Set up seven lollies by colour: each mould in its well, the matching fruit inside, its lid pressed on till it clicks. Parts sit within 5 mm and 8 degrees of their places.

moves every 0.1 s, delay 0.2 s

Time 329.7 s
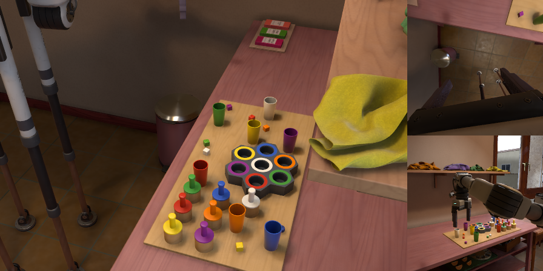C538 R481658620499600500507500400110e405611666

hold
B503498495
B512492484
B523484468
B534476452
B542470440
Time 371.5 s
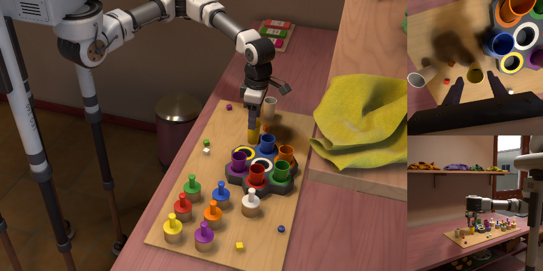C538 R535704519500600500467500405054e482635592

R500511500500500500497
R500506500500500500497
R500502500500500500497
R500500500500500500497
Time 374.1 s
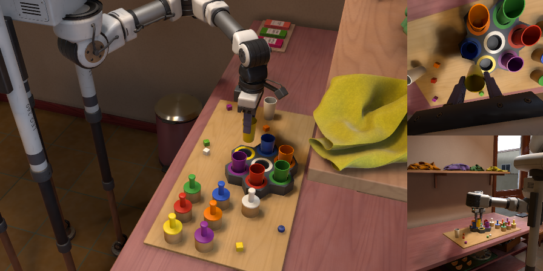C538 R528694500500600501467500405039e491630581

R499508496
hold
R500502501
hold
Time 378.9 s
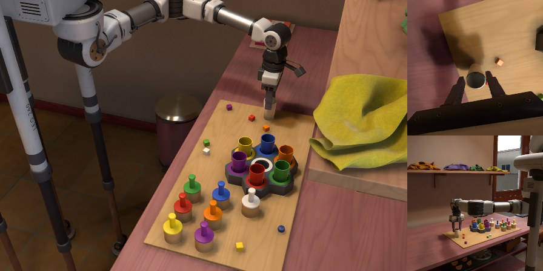C538 R551707550500600500467500405047e475639598

R500500500500500500497
hold
R500500500500500500497
hold
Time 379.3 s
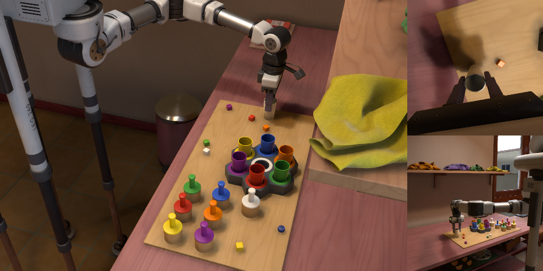C538 R551708549500600500467500405041e475639598

R500499500500500500497
R500493499
R499484495500500500497
R497475483
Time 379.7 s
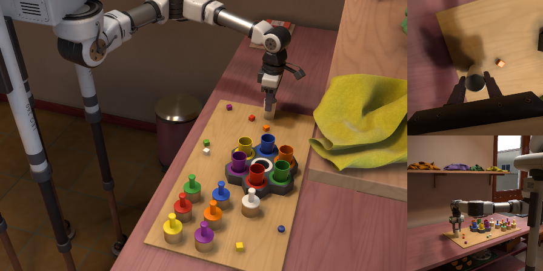C538 R551707549500600500467500405039e475639598

R494469470
R492469460
R491472454
R490475450
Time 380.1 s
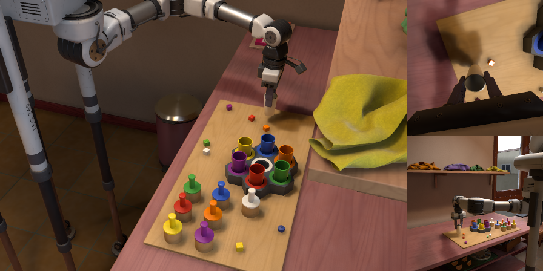C538 R549696539500600500467500405039e478633595

R490477449
R490480448
R490482448
R489486447e521494472
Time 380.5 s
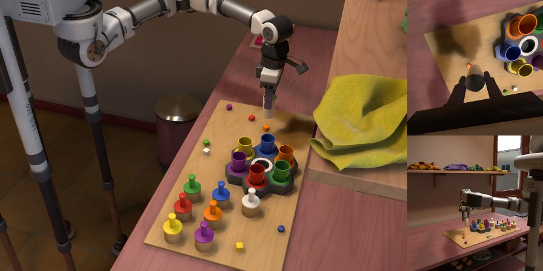C538 R545687521500600500468500405039e486627586

R489490446e521497470
R489500446
R490510450
R492524460
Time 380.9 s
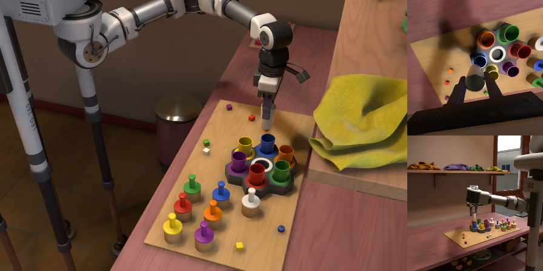C538 R540682497500600501468500405039e494625574

R495534472
R498533486
R500523494
R500513499
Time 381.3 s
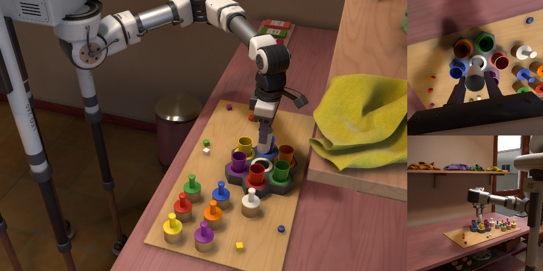C538 R538694484499600501468501405039e500630566

R500508500
hold
hold
R500500500
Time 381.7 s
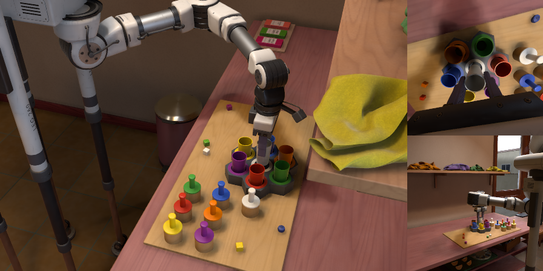C538 R538698484500600500468500405039e500632565

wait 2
R499504500
R499509500
R499515500
R500518500
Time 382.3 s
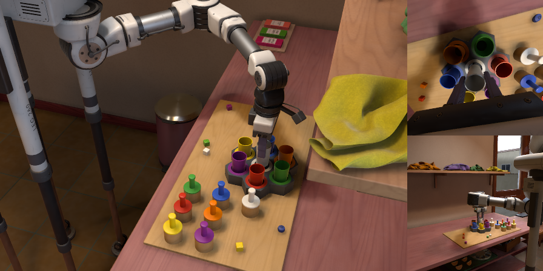C538 R537699484499600500467500405039e500633565

R500516500
R500511500500500500514
R500505500
hold
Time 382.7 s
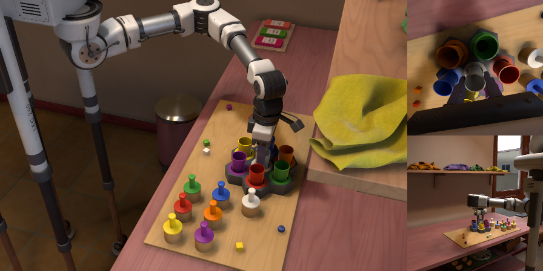C538 R537706484499600500467500405039e500636565

hold
hold
hold
hold
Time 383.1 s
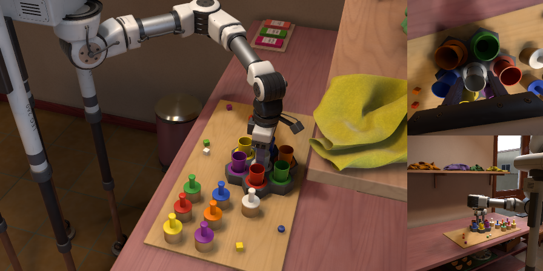C538 R537706484500600500467500405053e500637565

hold
R500493501500498500500
R500484502500496500500
R498471507500494500500
R496463514500492500474
R494468528500490500500
R491481539500490500500
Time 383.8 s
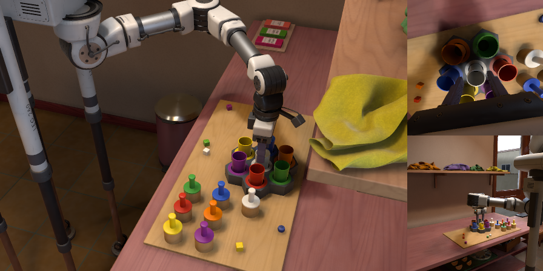C538 R537698486500600500473500404053e498631568

R489497547500490500500
R488508551500490500500
R488514552500490500500
R488516552500490500500
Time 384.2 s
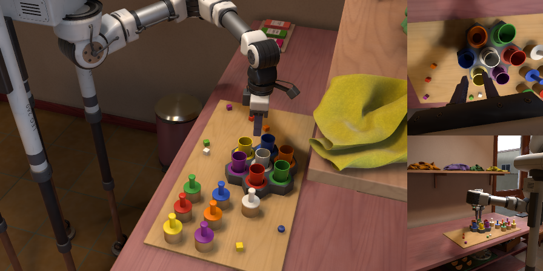C538 R533692502500600500488500401027e488628583

R488516552500490500500
R489516552500490501500
R488516552501490501500
R488516552501490500500
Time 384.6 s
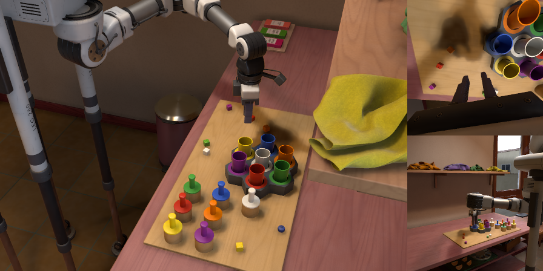C538 R528698523500600500502500400027e474631598

R488516552501490500500e461509525
R488516551500490500500
R489517549500490500500
R489517546500490500500
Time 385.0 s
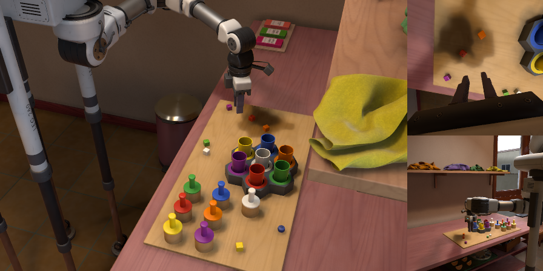C538 R523705544500600500516500401027e458634609

R492514534500492500500
R495510521500494500500
R498505510501497500500
hold
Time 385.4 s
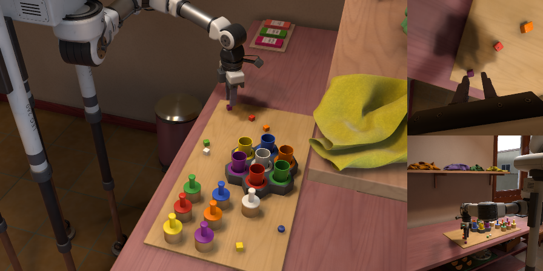C538 R519711561500600499529499404027e447637613

R500500500
hold
hold
hold
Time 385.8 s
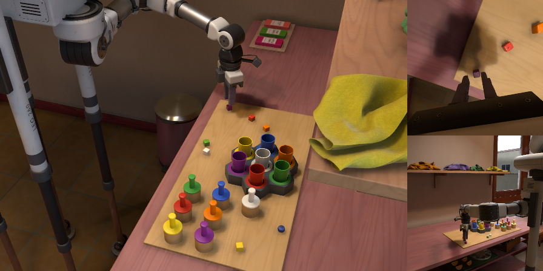C538 R519712562500600500530500405027e447637613

R500506498500501500500
R500512497500502500497
R500514498
R500511500500501500500
R500509500
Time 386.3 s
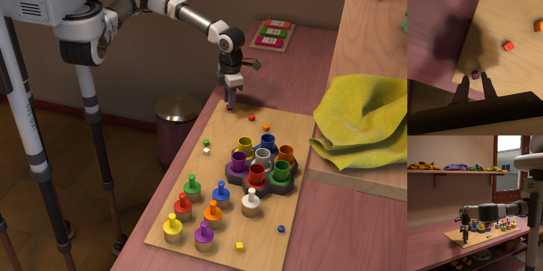C538 R519715561500600500529500404027e447638613

R500506500
R500503500500500500497
hold
R500500500500500500497
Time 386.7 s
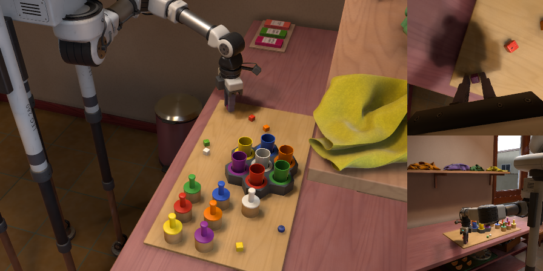C538 R519718561500600500528500404021e448640613

hold
R500500500500500500497
hold
R500499499
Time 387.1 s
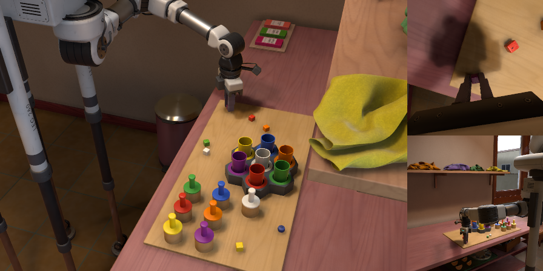C538 R519718561500600500528500404016e448640613

R500494496500502500500
R500487490500504500500
R500482476500507500500
R501479462500509500500
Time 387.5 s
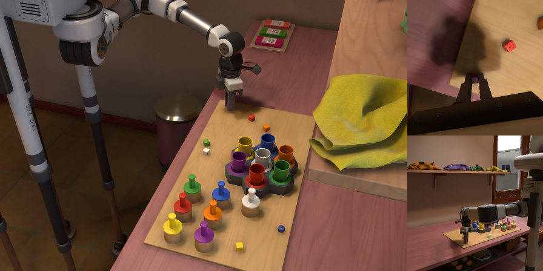C538 R519715559500600500524500403016e448638613

R502479451500511500500
R502481447500511501500e534494484
R502482446500511500500e536497481
R502483446499511500500
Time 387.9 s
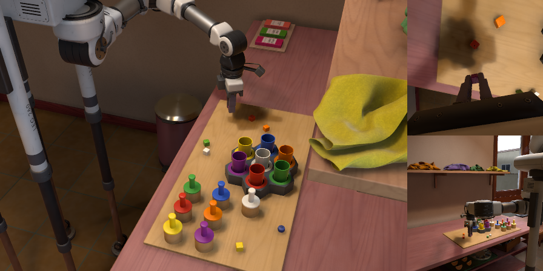C538 R520707542500600501512501401016e460634608

R502484446499510500500
R502486445500510500500
R501485445500511500500
R501486445500511500500
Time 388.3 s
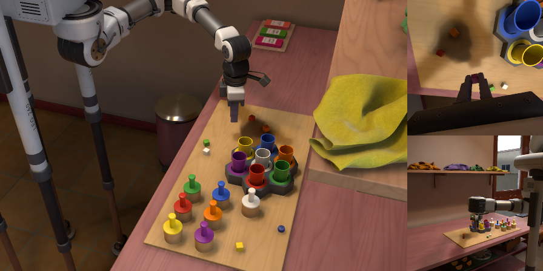C538 R520700517500600501495501400016e475632597

R501486445499511500500
R502488445499511500500
R502490447500511500500
R501494450500510500500
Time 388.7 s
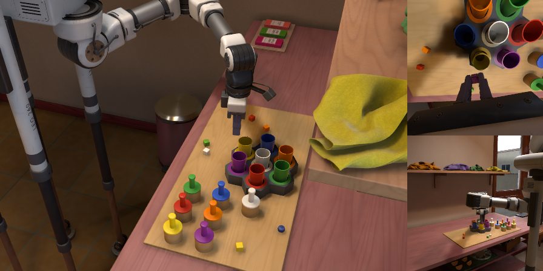C538 R521695494500600500479500402016e490630582

R501499463500508500500
R501504478499506500500
R500504491499504500500
R500502497
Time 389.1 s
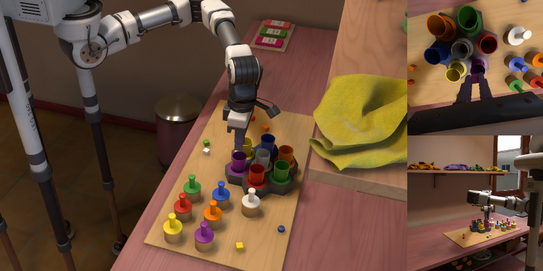C538 R521695481500600500468500405016e498630569

hold
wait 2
R500506500
R500511500
R500513499
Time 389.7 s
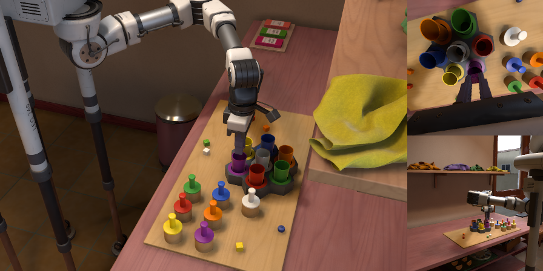C538 R521695481500600500468500405016e498630568

R500510499500500500511
hold
hold
hold
